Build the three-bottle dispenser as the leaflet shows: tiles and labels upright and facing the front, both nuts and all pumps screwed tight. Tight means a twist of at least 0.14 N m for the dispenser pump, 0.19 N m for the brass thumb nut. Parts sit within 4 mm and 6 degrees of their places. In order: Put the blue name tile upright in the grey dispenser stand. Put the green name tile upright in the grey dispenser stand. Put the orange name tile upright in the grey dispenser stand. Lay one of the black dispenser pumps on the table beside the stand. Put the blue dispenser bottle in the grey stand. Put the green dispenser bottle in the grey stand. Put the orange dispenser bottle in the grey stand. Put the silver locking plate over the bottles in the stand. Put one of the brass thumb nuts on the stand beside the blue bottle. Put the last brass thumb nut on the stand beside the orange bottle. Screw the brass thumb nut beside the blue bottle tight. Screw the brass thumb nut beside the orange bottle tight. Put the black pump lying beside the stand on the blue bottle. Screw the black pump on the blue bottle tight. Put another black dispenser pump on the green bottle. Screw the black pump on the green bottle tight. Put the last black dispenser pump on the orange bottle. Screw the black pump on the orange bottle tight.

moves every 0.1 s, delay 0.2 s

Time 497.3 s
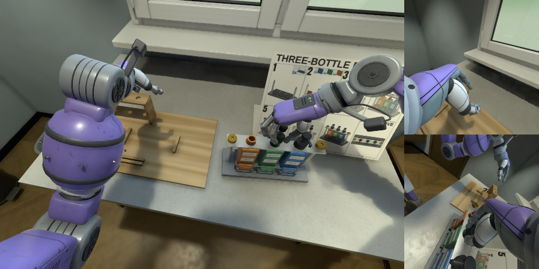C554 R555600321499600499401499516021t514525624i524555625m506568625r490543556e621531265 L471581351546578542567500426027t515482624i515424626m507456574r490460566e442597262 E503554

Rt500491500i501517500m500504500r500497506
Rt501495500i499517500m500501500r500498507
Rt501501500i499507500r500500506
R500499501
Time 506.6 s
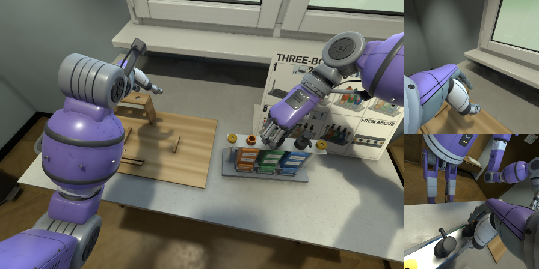C554 R555600322499600499414499449036t515522624i524573625m506572625r490540566e611535278 L471581350546578542567500426027t515482624i515424626m507456574r490460566e442597262 E503554

Rt500499500i500496500m500495500
Ri500496500m500501500
R500499500500499500500i500496501m500501500
R500498500500497500500i500496501
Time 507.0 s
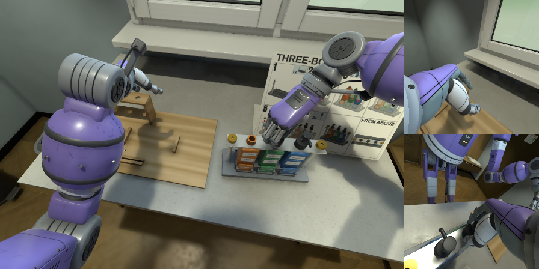C554 R555600322499600499414499449027t515524625i524567625m506567626r490540566e611535278 L471581350546578542567500426027t515482624i515424626m507456574r490460566e442597262 E503554

R500498500500497500500t501504499i499500499m500497499
R500498500500497500500t501509498i499498498m500495498r500500498
R500498500r500500497
Rt501509499i500497499m500496499
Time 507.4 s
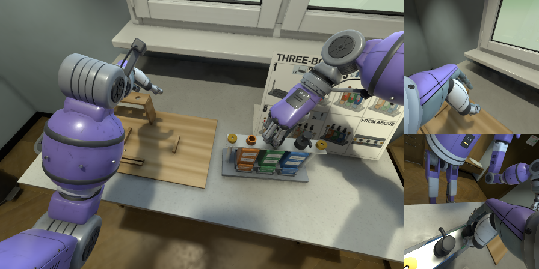C554 R555600322499600499415499447028t515523624i524565626m506567626r490540566e611534279 L471581350546578542567500426027t515482624i515424626m507456574r490460566e442597262 E503554

Rt500510498i499496499m500495498r500500497
Rt500511498i499495499m500494498r500500497
Rt500512497i499494499m500493498
R500499500500497500500t501515496i499493498m500492497r500500497
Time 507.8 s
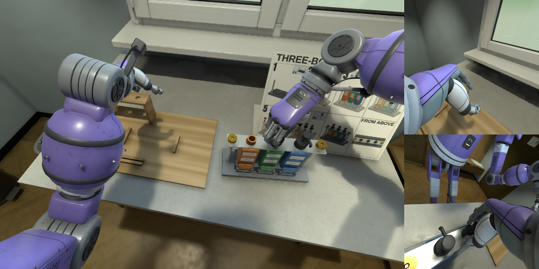C554 R555600322499600499416499445026t515525624i524565625m506567625r490540562e611534279 L471581350546578542567500426027t515482624i515424626m507456574r490460566e442597262 E503554

R500498500500492500500
R500498500500492500500t500516496i499493498m500491497r500501497
hold
R500498500
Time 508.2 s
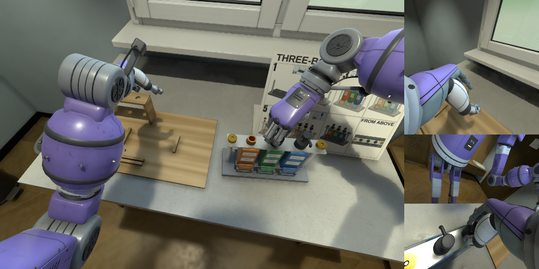C554 R555599322499600499419499441025t516526624i524565625m506566625r490540559e610534280 L471581350546578542567500426027t515482624i515424626m507456574r490460566e442597262 E503554

R500500500500499499500t500515496r500501499
hold
R500500500500500500500
R500501500500506500500
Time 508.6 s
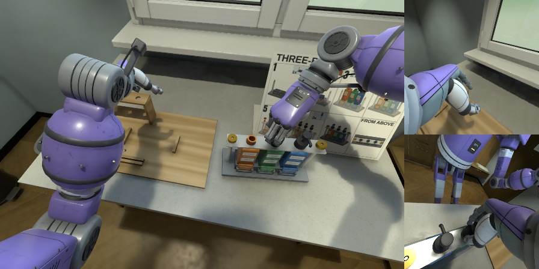C554 R555599322500600500422500438025t515526624i524564625m507566625r490542557e609534281 L471581350546578542567500426027t515482624i515424626m507456574r490460566e442597263 E503554

R500502500500517500500e510497489
R500502500500529500500
R500501499500540500500
R501500499500546500500e525494466
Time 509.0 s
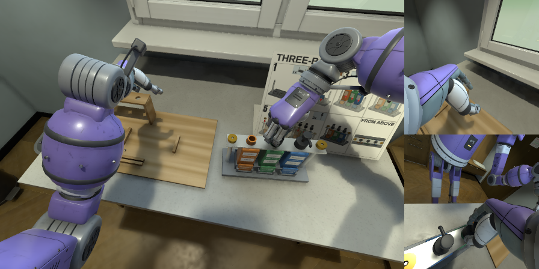C554 R555600322500600500415500447025t514526624i524564625m507566625r490542556e611534279 L471581350546578542567500426027t515482624i515424626m507456574r490460566e442597262 E503554

R501500500501548501500
R500500500501545501500
R500500499501536501500
R500500500501523500500
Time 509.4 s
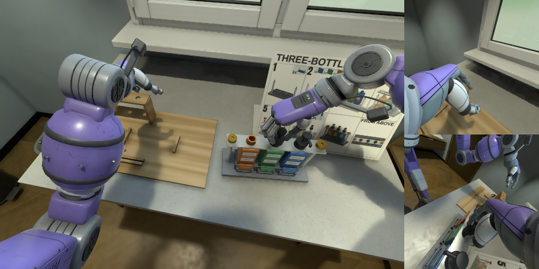C554 R555600322500600500400500507025t514526624i524564625m507566625r490542556e620532266 L471581350546578542567500426027t515482624i515424626m507456574r490460566e442597262 E503554

R500501500500511500500
R500503500t502510498i500496499m499493498r500501499
hold
R501503500500506500500t502511498i499495499
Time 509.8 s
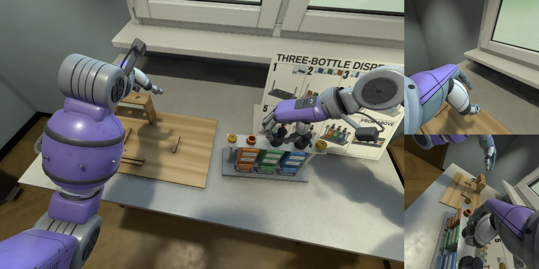C554 R555600322500600500410500543024t514526624i524564625m507566625r490542556e624531260 L471581350546578542567500426027t515482624i515424626m507456574r490460566e442597262 E503554

R501503500500516500500t502513497m500492497e502494496
R501503499500525500500t502515496i499494498
R501503499500530499500t502516496i499493498m500491497e503503492
R501503499499533499500
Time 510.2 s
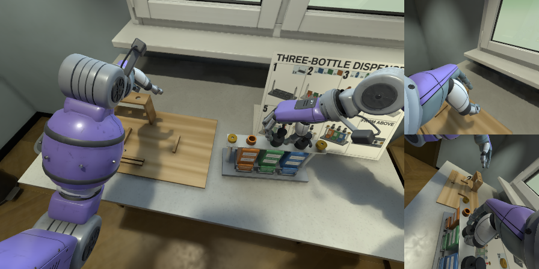C554 R555600322499600501415499552025t514525624i524564625m506566625r490543555e624530259 L471581350546578542567500426027t515482624i515424626m507456574r490460566e442597262 E503554

R501503500500537500500
R501503500500540500500
R501502500500544500500
R501503500500547499500
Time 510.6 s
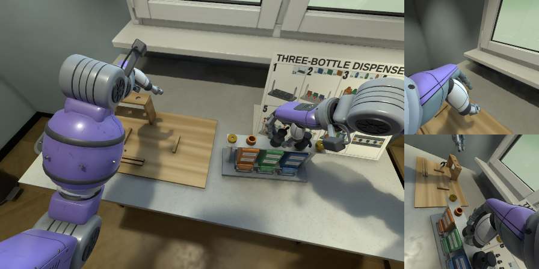C554 R555601322500600500448500585024t514526624i524564625m506566625r490543555e625532257 L471581351546578542567500426027t515482624i515424626m507456574r490460566e442597262 E503554

R500503500500547499500e481513533
R500503499500547499500
R501502499500542499500
R501502499500533499500e477510528
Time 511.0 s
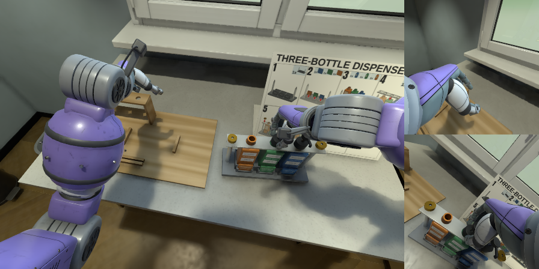C554 R555601322499600501511499599024t514526624i524564625m506566625r490543555e620537266 L471581351546578542567500426027t515482624i515424626m507456574r490460566e442597262 E503554

R500502499500521499500
hold
R501502499499503499500
hold
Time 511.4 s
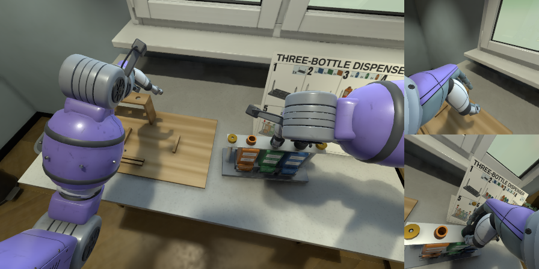C554 R555600322500600502556498583024t515526624i524564625m506566625r490543555e612541276 L471581350546578542568500426027t515482624i515424626m507456574r490460566e443597262 E503554

R501502499499500499500
Rt502514496
Rt501507499i499497499m500496499
R501502499499498500500t500499500i500501500m500500501
R500502499499497500500m500501500
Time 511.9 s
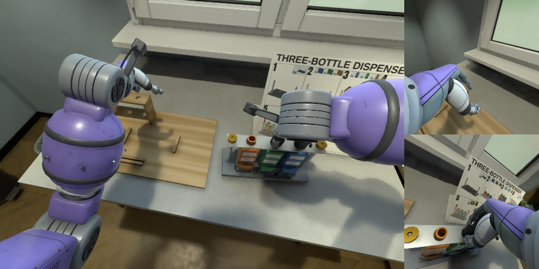C554 R555600322500600502558498582024t515526624i524564625m506566625r490543555e611541277 L471581350546578542567500426027t515482624i515424626m507456574r490460566e442597262 E503554

Rt500499500i500502500m500502500
R501496499t500498500i500502500m500502499
R501487499498502499500t500497500i500503500m500503500
R501480499498495500500t500495500i500506500m500505500r500498504
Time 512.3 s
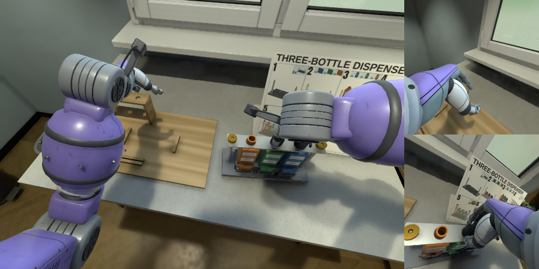C554 R555601322500600501556499583029t515524624i525567625m506568626r490543555e611541277 L471581350546578542567500426027t515482624i515424626m507456574r490460566e442597262 E503554

R500478500498482500500t500498500m500504500r500499505
R501482500499467500500t500499500i499503500r500499506
R500488500499454501500r500499506e528483461
R500495499500447501500r500499505e526486457
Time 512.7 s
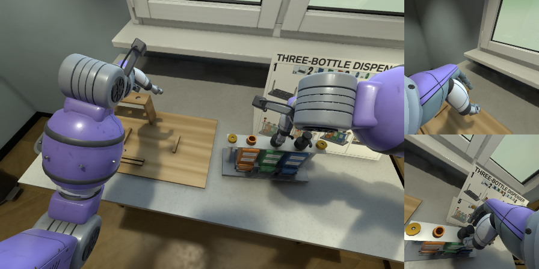C554 R555593322501600499542501591038t515520624i524573625m506573626r490542559e614537274 L471581350546578542567500426027t515482624i515424626m507456574r490460566e442597262 E503554

R500498500500446501500e521488462
R501500500500449502500r500499502
R501499501500455502500
R501500501500459502500e502494495
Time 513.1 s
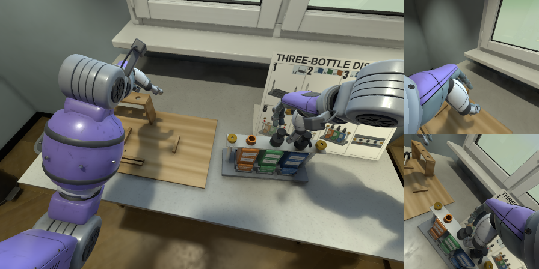C554 R555591321502600498467502594038t515520624i524573625m506573625r490541565e624531259 L471581350546578542567500426027t515482624i515424626m507456574r490460566e442597262 E503554

R500500501500460501500
R500500501500459501500
R500501501499459501500e493501517
R500500501499456501500
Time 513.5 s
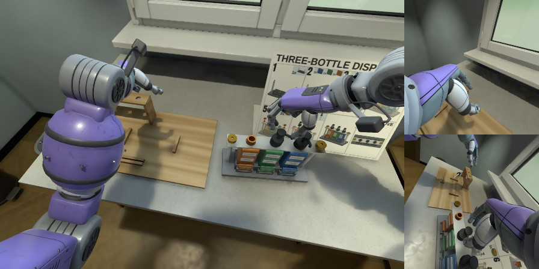C554 R555591322502600499419502558038t515520624i524573625m506573625r490540566e625529256 L471581351546578542567500426027t515482624i515424626m507456574r490460566e442597262 E503554

R499500500500452501500e484502531
R499500500500447501500
R500500500500446501500
R499500499499446500500e469503540
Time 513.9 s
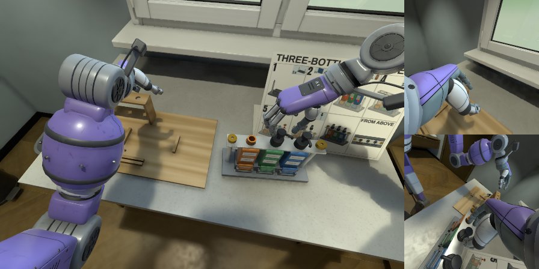C554 R555591322501600499400501495038t515520624i524573625m506573625r490540566e621530265 L471581350546578542568500426027t515482624i515424626m507456574r490460566e442597262 E503554

R499500500499446500500
R500500500500446499500
R500501500500446499500e467498530
R500501500500445499500
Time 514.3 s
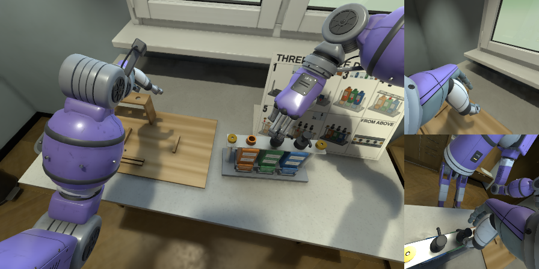C554 R555590322499600499434499425038t515520624i524573625m506573625r490540566e609532281 L471581350546578542568500426027t515482624i515424626m507456574r490460566e442597262 E503554

R500500500500445499500e470487522
R500500500500444499500e472477519
R501500500500446499500e477473514
R501506499500454499500e483480509
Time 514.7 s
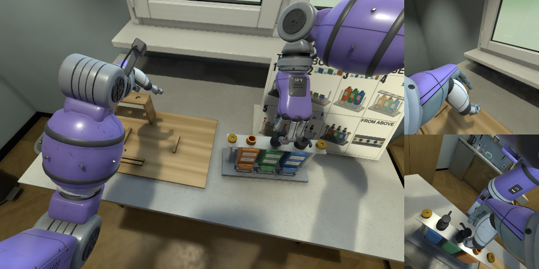C554 R555591322499600499507499400038t515520624i524573625m506573625r490540566e596530292 L471581351546578543567500426027t515482624i515424626m507456574r490460566e442597262 E503554

R501510500500467499500e489491505
R501518500500482499500e493503504
R501523500500494500500
R500520500
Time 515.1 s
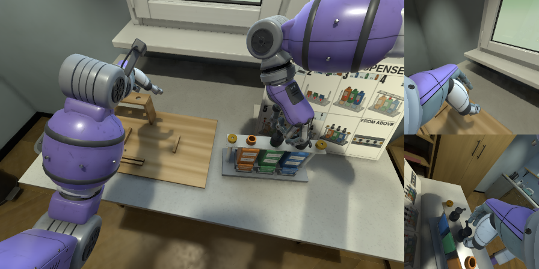C554 R555594322501600499562499422038t515520624i523573625m506573625r490540566e588522296 L471581351546578542567500426027t515482624i515424626m507456574r490460566e442597263 E503554

R500513500
R500508500
hold
hold
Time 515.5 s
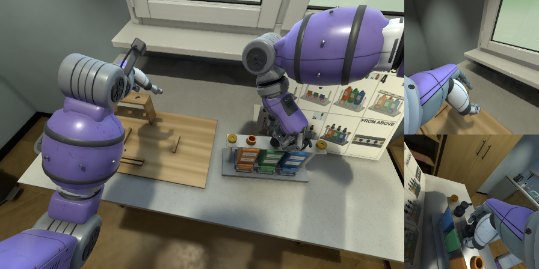C554 R555601321500600499564499423038t515520624i523573625m506573625r490540566e587525297 L471581350546578542567500426027t515482624i515424626m507456574r490460566e442597263 E503554

hold
Rt500505500i500496500m500495500
hold
Ri500496500m500495500
Rt500499500i500501500m500495500
R500500500500507500500m500495500
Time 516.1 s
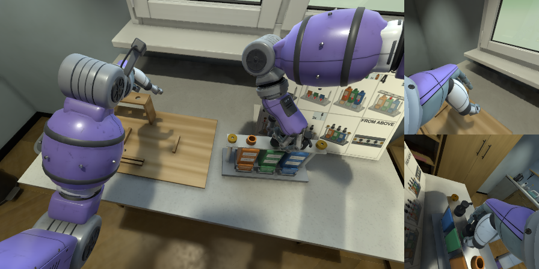C554 R555601321500600499564499423032t515523624i524570625m506570626r490540566e587526297 L471581350546578542567500426027t515482624i515424626m507456574r490460566e442597262 E503554

R500500500500519500500m500495500
R500500500500533500500m500494500e506505497
R500501500500547500500m500494500
R501501500500554500500m500494499e520506488
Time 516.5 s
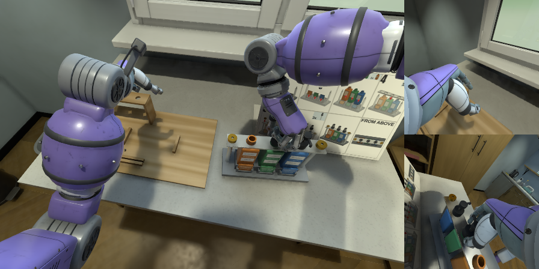C554 R555601322500600499554499416031t514521624i524571625m506564626r490540566e588527297 L471581350546578542567500426027t515482624i515424626m507456574r490460566e442597263 E503554

R501500500500556500500t501507499i500498500m500498498
R501500501500557500500t502514497i500495499m500496497r500500497e531503479
R502501500500557501500t503519496i499493498m500493496
R502500500500557501500t503516497m499491496r500500497e538499467
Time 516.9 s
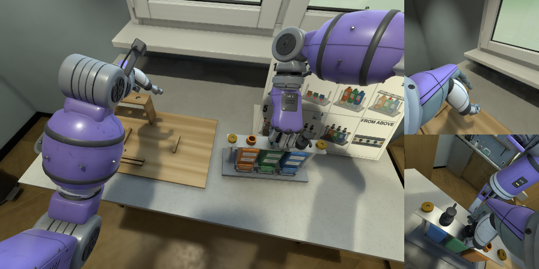C554 R555601322500600499483499402030t513521624i524571625m506561626r490540566e595530292 L471581350546578542567500426027t515482624i515424626m507456574r490460566e442597262 E503554

R502500499500557500500i500496499m499488495r500500497
R501500499500556500500i500497500m499487495r500500497
R501500498501558500500t503513497r500500497e533493458
R502500498501554500500r500500497
